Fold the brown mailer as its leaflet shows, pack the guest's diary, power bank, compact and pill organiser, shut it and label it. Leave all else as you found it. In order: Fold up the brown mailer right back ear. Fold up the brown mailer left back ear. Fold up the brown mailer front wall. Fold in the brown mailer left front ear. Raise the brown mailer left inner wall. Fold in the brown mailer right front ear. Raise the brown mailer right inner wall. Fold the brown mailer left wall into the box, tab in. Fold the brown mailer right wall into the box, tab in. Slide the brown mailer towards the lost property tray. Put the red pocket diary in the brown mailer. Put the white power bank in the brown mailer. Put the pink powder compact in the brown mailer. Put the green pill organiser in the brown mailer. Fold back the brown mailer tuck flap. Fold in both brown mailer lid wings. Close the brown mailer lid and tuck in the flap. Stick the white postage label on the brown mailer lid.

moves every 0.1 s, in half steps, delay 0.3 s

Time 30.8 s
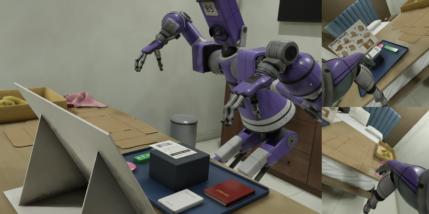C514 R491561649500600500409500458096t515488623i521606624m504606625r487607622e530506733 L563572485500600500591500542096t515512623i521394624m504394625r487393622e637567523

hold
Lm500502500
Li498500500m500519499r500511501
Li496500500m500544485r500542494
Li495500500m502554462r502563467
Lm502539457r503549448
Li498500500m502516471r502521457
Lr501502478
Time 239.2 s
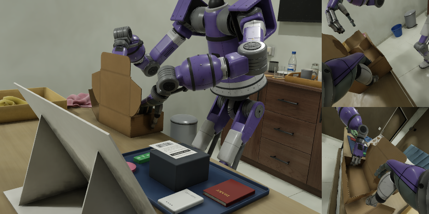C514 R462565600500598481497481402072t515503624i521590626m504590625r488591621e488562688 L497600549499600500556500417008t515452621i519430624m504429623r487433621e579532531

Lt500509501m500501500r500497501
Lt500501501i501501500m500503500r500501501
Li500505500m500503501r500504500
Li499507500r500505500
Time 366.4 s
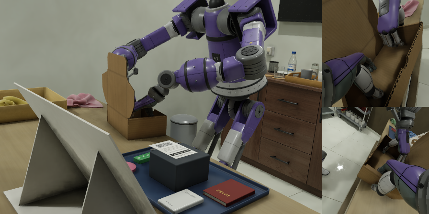C514 R470603591492599514545516412004t516541622i522560623m504560622r488560620e471542676 L485604554499600500600501491065t513494624i521414625m504413625r488413622e579536532

R498514501500502500500t503524488i501488496m500495499
R499510498497502499500t501509497i500496499m500498500r500499500
R499506498494500496500t500499500i500501500m500501500r500501500
R499502498490500493500r500502500
R499498498488500493500t500500499i500502500m500502500r500503500
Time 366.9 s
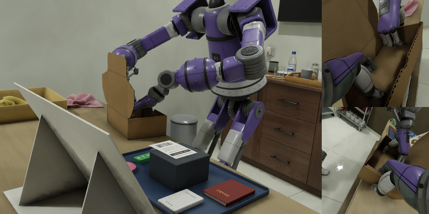C514 R471603591492599514545516412004t515541622i520560623m504561622r488560621e471542676 L485604554499600500600501491065t513494624i521414625m504413625r488413622e579536532

R497492499485500492500t500500499i499503500m500503500r500503500
R497484499486500493500t500495500i500505501m500505501r500505500
R497476499489500494500t500490501i501506501m500505501
R499468498t501488502m500503502r500504501
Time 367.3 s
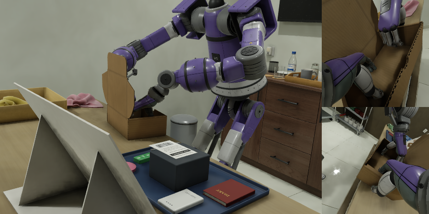C514 R471603591496600506546507411010t515537623i520562623m504562622r488563621e472543679 L485604554499600500600501491065t513494624i521414625m504414625r488413622e579536532

R499468498t501493501i501501501
R500478500i501500501
R498494501m500501501
Rt500500501
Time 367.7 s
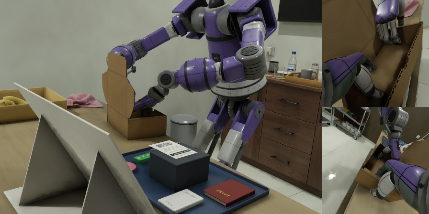C514 R471597591500600499546500411026t515526624i520568624m504567624r488568621e471543683 L485604554499600500600501491065t513494624i521414625m504414625r488413622e579536532

hold
hold
hold
hold
R496470497500502500500t500502500i500499500m500499500r500497500
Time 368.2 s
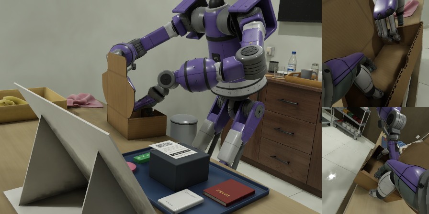C514 R471595591500600500546500411028t515525625i521568625m504568625r488568622e471542683 L485604554499600500600501491065t513494624i521414625m504414625r488413622e579536532

R495442498t500510497i500496499m500497499
R491438500502502499500t500503500i500499500m500498500r500498500
R492456506t500506499i500497500m500498500r500499500
R488478512t501515495i499492498m500496499
R488498517t500499500i499500500m500499500
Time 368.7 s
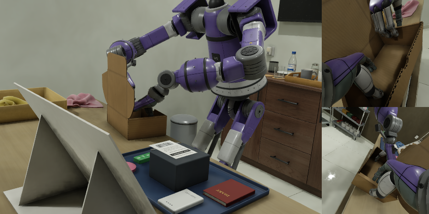C514 R470589591499600500545500411023t515529624i521566625m504567625r488566622e470540683 L485604554499600500600501491065t513494624i521414625m504414625r488413622e579536532

R493516512t500493502i500502501m500500501
R497524504t499490503
R499526498
R499522498500500500500
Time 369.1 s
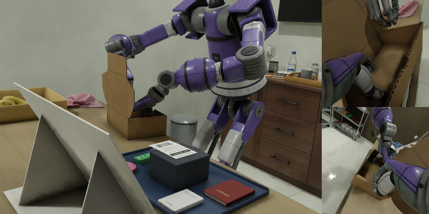C514 R469583593500600500545500411008t516540621i520561624m504564625r488565622e468537685 L485604554499600500600501491065t513494624i521414625m504414625r488413622e579536532

R498526501m500501500
R496528502i500503501
R497526504m500503501
Ri500504502
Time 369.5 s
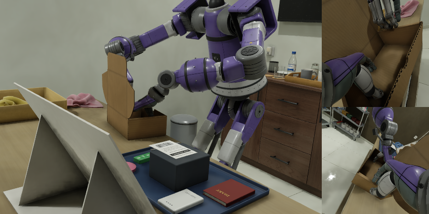C514 R469586593500600499545499411018t515530624i521562625m504563625r488565622e469538685 L485604554499600500600501491065t513494624i521414625m504413625r488413622e579536532

Ri500505502m500504502
R497522504i500506502
R497512504m500504502
R497498504i500507502m500504502
R496484502i500506502m500504502
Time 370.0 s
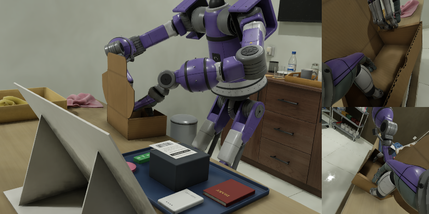C514 R469586593501600498545498411017t515530624i521561624m504563624r488565622e469539686 L485604554499600500600501491065t513493624i521414625m504413625r488413622e578536532

R497474499i500501500e492482502
R499478498i500497499m500499499
Rm500497499
Ri500498500
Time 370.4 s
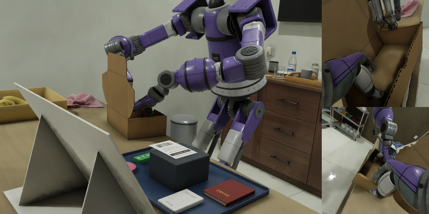C514 R468584594500600500545500411023t515530624i521568626m504567626r488565622e469538686 L485604554499600500600501491065t513494624i521414625m504414625r488413622e579536532

Ri500499500
hold
hold
hold
R498470501 L506516499
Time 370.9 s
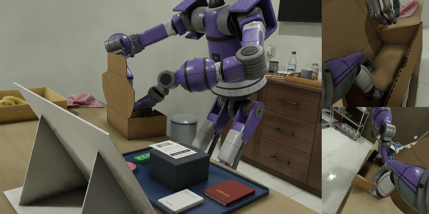C514 R468582594500600500545500411020t515529624i521564625m504564626r488565622e468536686 L485604554499600500600501491065t513494624i521414625m504414625r488413622e579536532

R495440509497502499500t500497500i500503500m500503500r499502500 L503514496
R482436537493512499500t500495500i500505500m500505500r499505500 L485514476500498500500
R469458572490522498500r500504500 L465514453500494500500
R459478592488530497500 L448514436500492500500
R454488599487532495500 L442514428500490500500
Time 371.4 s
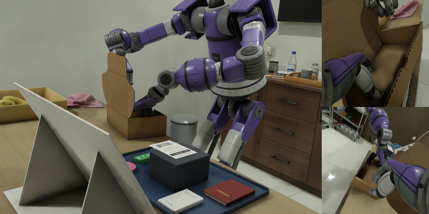C514 R468574595500600499544499410023t515528624i521566625m504566626r487566622e467534687 L484604553499600500600501491066t514494624i521414625m504414625r488413622e579536532

R454494599487532495500e536464620 L441514426500490500500
R454494601485532496500e543452617 L442514423500492500500
R457496597485532496500e549446605 L444514427500492500500
R457496597485530496500 L443514425498492501500
